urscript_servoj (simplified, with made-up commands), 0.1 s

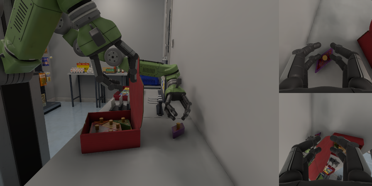R joints 16 -12 77 68 93 -151 -142, 540 -210 1029, 37 38 -85, -80 -33 -50, 24, tips 18 -20 146, 18 20 147, -18 20 147, -18 -20 146. L joints 3 44 17 22 78 -93 28, 703 42 849, 16 -74 -65, -98 -21 0, 23, tips 18 20 147, 18 -20 147, -18 -20 146, -18 20 146. Torso joints 673. Base. Camera 654 -579 1083, -19 96 -23, 98 20 1
right: servoj([0.2855, -0.2073, 1.3525, 1.1914, 1.6215, -2.6280, -2.4800])
right: rq_move(207)
right: set_thumb([0.018, -0.020, 0.146])
right: set_index([0.018, 0.020, 0.147])
right: set_middle([-0.018, 0.020, 0.147])
right: set_ring([-0.018, -0.020, 0.146])
left: servoj([0.0526, 0.7722, 0.2927, 0.3795, 1.3539, -1.6267, 0.4913])
left: rq_move(208)
left: set_thumb([0.018, 0.020, 0.147])
left: set_index([0.018, -0.020, 0.147])
left: set_middle([-0.018, -0.020, 0.146])
left: set_ring([-0.018, 0.020, 0.146])
set_torso([0.673])
set_base([0.000, 0.000, 0.0000])

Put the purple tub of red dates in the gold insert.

right: servoj([0.2852, -0.2060, 1.3516, 1.1905, 1.6210, -2.6276, -2.4805])
right: set_index([0.018, 0.020, 0.146])
right: set_middle([-0.018, 0.021, 0.147])
left: servoj([0.0532, 0.8415, 0.1893, 0.3474, 1.3433, -1.5724, 0.4176])
left: set_ring([-0.018, 0.021, 0.146])
